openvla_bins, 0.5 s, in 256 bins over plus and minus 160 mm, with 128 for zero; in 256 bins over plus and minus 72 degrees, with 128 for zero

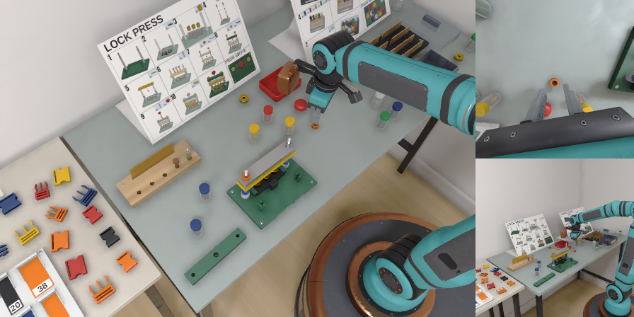R 224 -124 1133, 0 54 84, -47 74 -48, 34. Camera 949, 0 -54 -84

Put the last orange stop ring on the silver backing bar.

128 129 129 128 128 128 78
